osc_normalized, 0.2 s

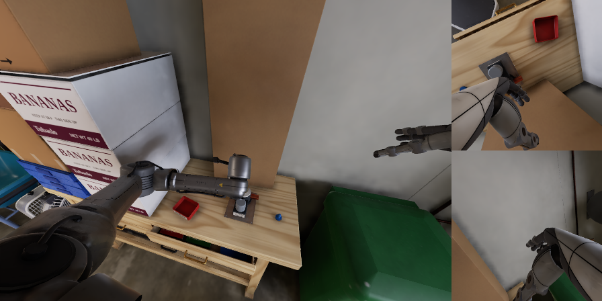R 571 -253 563, 53 60 -61, 77 -64 4, 104, tips 9 -10 133, 25 112 135, 7 113 135, -11 113 131. L 677 180 265, 94 27 -22, 22 2 98, 68, tips 12 -9 134, 26 -93 135, 6 -93 135, -11 -44 72. Camera 137 27 789, 74 26 -62, 33 -94 0

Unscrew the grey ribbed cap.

[0.000, -0.004, -0.001, 0.000, 0.000, 0.000, -1.00, 0.000, 0.000, 0.000, 0.000, 0.000, 0.000, 0.000, 0.000, 0.000, 0.000, 0.000, 0.000, 0.026, -0.145, -0.259, -0.017, 0.534, 0.029, -0.31, 0.000, 0.000, 0.000, 0.000, 0.000, 0.000, 0.000, 0.000, 0.000, 0.000, 0.000, 0.000]
